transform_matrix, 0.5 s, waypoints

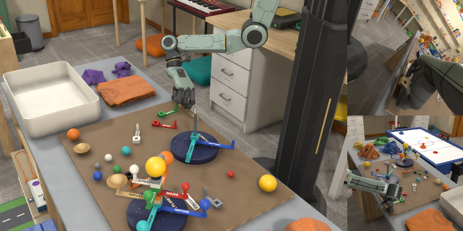R 461 -1 778, 17 13 -98, -38 92 5, 23, tips 22 27 129, 22 85 130, 8 53 90, -13 48 80. Base. Camera 691 1274 1543, -13 -84 -53, -99 16 0
matrix: -0.908 -0.382 0.174 0.461 -0.364 0.923 0.128 -0.001 -0.209 0.053 -0.976 0.778; gripper: 0.023; thumb: 0.022 0.027 0.129; index: 0.022 0.085 0.130; middle: 0.008 0.053 0.090; ring: -0.013 0.048 0.080
base: 0.000 0.000 0.000

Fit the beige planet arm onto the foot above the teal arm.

matrix: -0.908 -0.382 0.173 0.461 -0.364 0.923 0.126 -0.001 -0.208 0.051 -0.977 0.775; gripper: 0.015; thumb: 0.022 0.034 0.129; index: 0.023 0.079 0.130; middle: 0.008 0.053 0.089; ring: -0.013 0.048 0.079
